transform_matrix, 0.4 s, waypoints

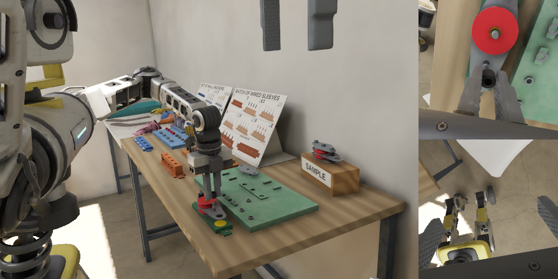R 398 -244 1310, 0 0 -100, 0 -100 0, 110. L 370 219 927, 0 1 -100, 97 26 0, 16. Base. Camera 246 -583 1308, 15 95 -27, 98 -18 -9
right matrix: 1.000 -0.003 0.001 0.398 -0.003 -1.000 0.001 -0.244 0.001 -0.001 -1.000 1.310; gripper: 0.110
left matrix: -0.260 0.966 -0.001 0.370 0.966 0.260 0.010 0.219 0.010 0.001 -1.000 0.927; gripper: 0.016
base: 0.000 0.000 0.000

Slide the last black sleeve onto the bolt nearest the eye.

right matrix: 1.000 -0.002 0.001 0.398 -0.002 -1.000 0.000 -0.243 0.001 0.000 -1.000 1.310
left matrix: -0.232 0.973 0.001 0.367 0.973 0.232 0.011 0.215 0.010 0.003 -1.000 0.921; gripper: 0.000
